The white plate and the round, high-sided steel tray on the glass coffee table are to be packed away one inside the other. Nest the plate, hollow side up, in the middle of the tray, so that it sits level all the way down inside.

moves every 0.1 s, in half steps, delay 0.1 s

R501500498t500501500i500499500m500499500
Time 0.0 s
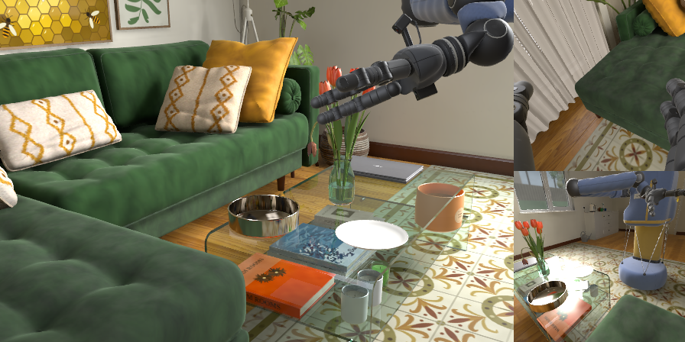C517 R530534453406529480492537592152t500408677i515590678m485590678e603499586

R505514512496502495500t500509500i500491500m500491500
R513534533489504491500t500512500i500488500m500488500
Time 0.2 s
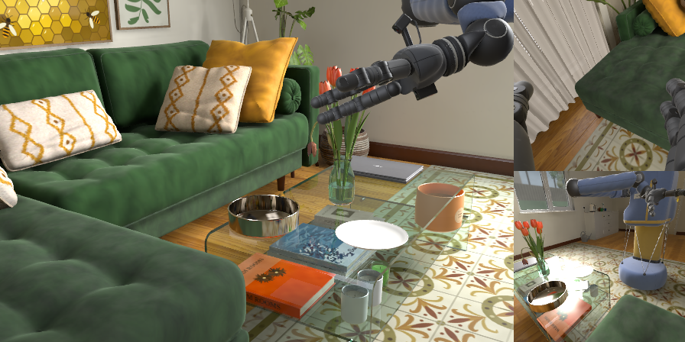C517 R530534453406529480492538592152t500409677i515589678m485589678e603499586

R519554555482506487500t500511500i500489500m500489500
R521566571479508485500t500509499i500490499m500490499
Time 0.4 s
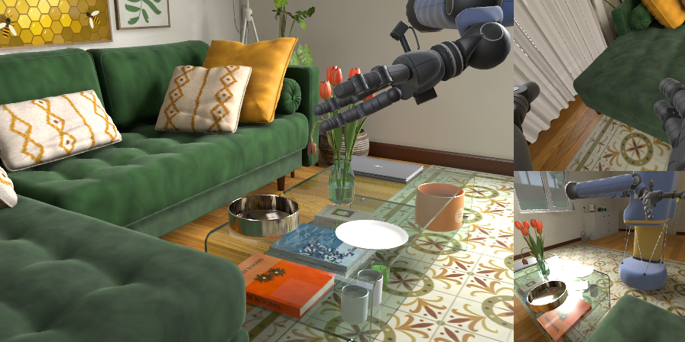C517 R532539458407532481496543590139t500418677i515580679m485580679e607503590

R523570574479510485500t500507499i500489499m500489499
R525574575478510487500t500506500i500489500m500489500
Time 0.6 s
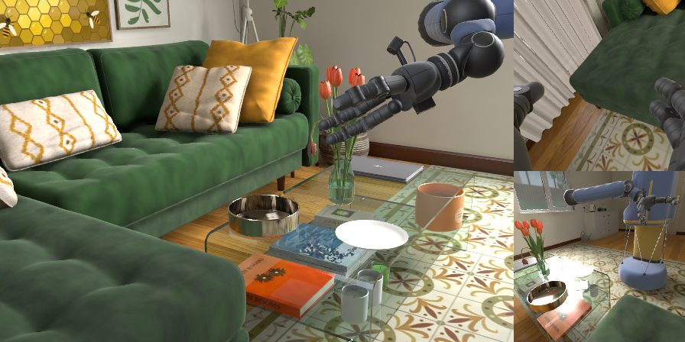C517 R534546466408536481502550587128t500423677i515574678m485574678e617512598

R525576575477510488500t500506500i500488500m500488500e648612564
R526574578476512493500t500507500i500488500m500488500e654606554
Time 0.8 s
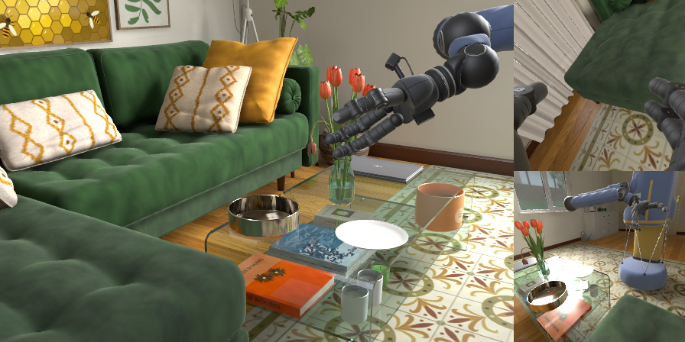C517 R536554474410539482508556582118t500427677i515568678m485568678e630522605

R526572578478514494500t500508500i500488500m500488500e649596542
R529574577478514494500t500508500i500488500m500488500e647586531
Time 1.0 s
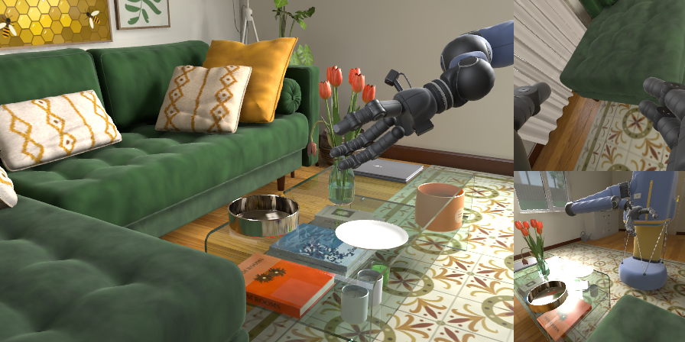C517 R539562482410540483514563577106t500431677i515560678m485560678e644532611

R530574578478514494500t500509500i500488500m500488500e645574523
R533574578477516496500t500509500i500488500m500488500e636560518
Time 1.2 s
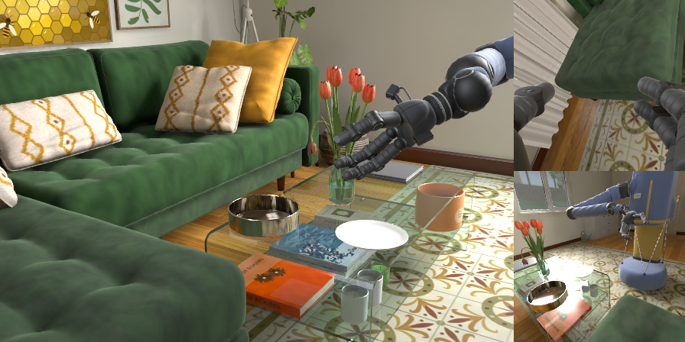C517 R542569491410542484519568571095t500435677i515553678m485553678e659541614

R537572575479518497500t500509500i500488500m500488500e627546513
R540570575479520497500t500509500i500495500m500495500e619536507
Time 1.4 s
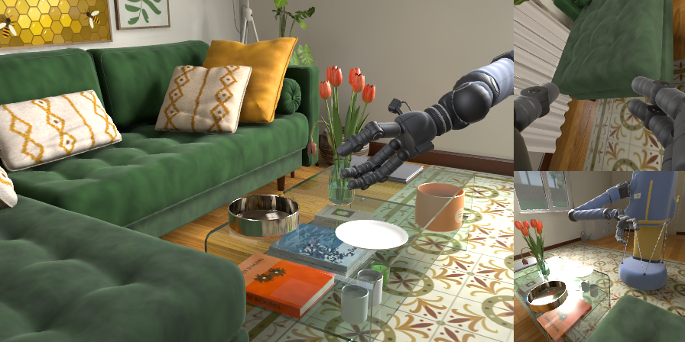C517 R545577499410542486525573563082t500441677i515546678m485546678e673547616

R544568575480520495500t500509500i500495500m500495500e615528505
R548566572480522495500t500511500i500497500m500497500e609520504
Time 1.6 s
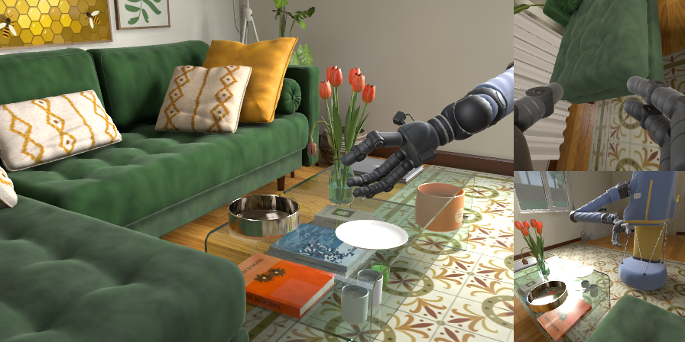C517 R550584507410543489531577555073t500446677i515542678m485542678e685550617

R553564571480524495500t500512500
R556560570481526493500t500503500i500496500m500496500
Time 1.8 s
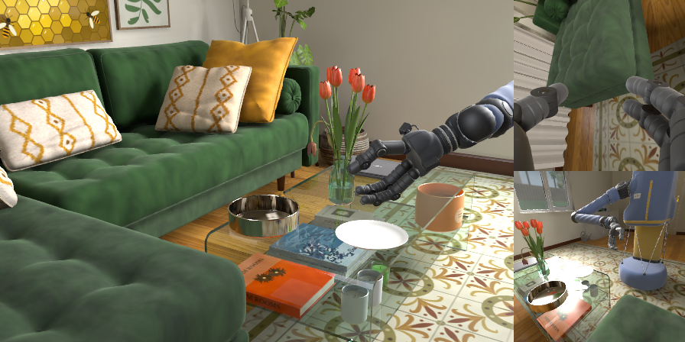C517 R555591515411544493536581547065t500453677i515540678m485540678e696552617

R562560572481528493500t500508499i500491499m500491499
R564554568481528493500t500502500i500498500m500498500
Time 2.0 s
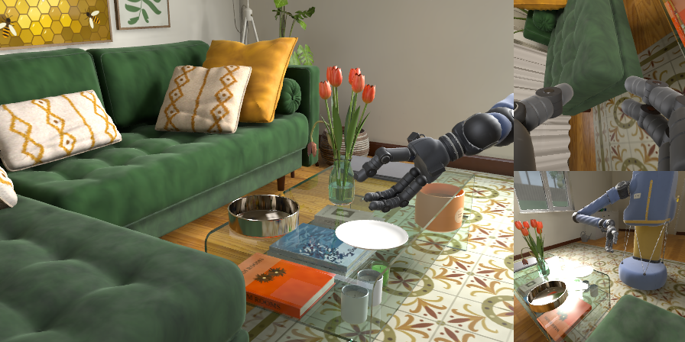C517 R561597523411546498542583537060t500456677i515539678m485539678e706553617

R569552564483530493500t500509499i500496499m500496499e578492497
R573550564485532491500t500500501i500504500m500504500
